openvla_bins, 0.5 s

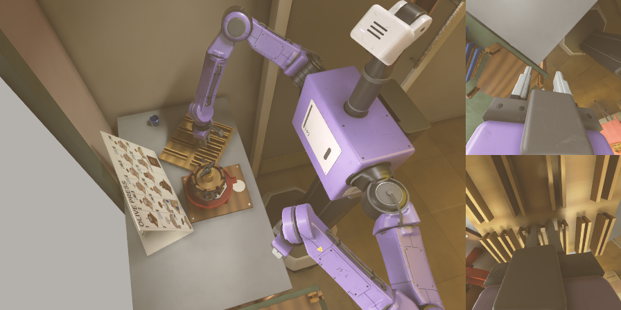R -122 -54 1257, -1 54 84, 38 -78 50, 20. L 145 259 810, -2 52 86, 70 -60 38, 47. Base. Camera 1085, 2 -52 -86

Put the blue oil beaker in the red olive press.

129 126 124 131 127 129 1 128 128 128 128 128 128 127 128 128 128
